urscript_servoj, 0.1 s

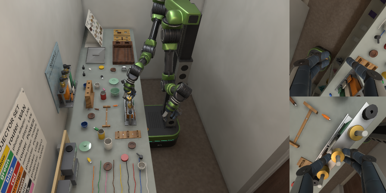R joints -67 43 60 -16 -70 -153, 370 397 164, -4 -3 -100, -75 -66 5, 27, tips 0 -24 146, 12 20 147, -12 20 147. L joints 94 14 118 40 -110 132, 118 658 217, 0 0 -100, 91 42 0, 42, tips 0 30 146, 12 -29 146, -12 -29 147. Torso joints 705. Base. Camera 455 1545 1288, -13 -71 -69, -99 11 7
servoj([-1.1698, 0.7523, 1.0521, -0.2801, -1.2170, -2.6777]) # right
rq_move(201) # right
set_thumb([0.000, -0.024, 0.146]) # right
set_index([0.012, 0.020, 0.147]) # right
set_middle([-0.012, 0.020, 0.147]) # right
servoj([1.6413, 0.2390, 2.0633, 0.6969, -1.9171, 2.3120]) # left
rq_move(171) # left
set_thumb([0.000, 0.030, 0.146]) # left
set_index([0.012, -0.029, 0.146]) # left
set_middle([-0.012, -0.029, 0.147]) # left
set_torso([0.705])
set_base([0.000, 0.000, 0.0000])

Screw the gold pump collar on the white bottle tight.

servoj([-1.2136, 0.8499, 0.8666, -0.5890, -1.4247, -2.0144]) # right
rq_move(237) # right
set_thumb([0.000, 0.000, 0.135]) # right
set_index([0.012, 0.001, 0.139]) # right
set_middle([-0.012, 0.000, 0.139]) # right
